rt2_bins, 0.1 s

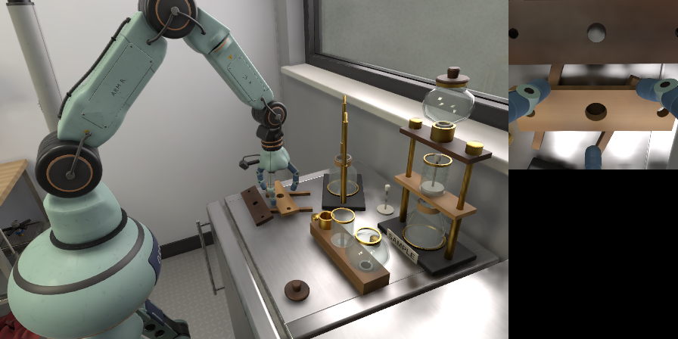R 474 79 45, 1 0 -100, 54 84 0, 89, tips 0 -52 146, 45 26 146, -45 26 146. Base. Camera 197 -715 589, 23 85 -48, 94 -32 -11

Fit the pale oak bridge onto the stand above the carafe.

0 127 124 123 127 130 128 108 128 133 128 123 125 128 132 125 128 128 128 128
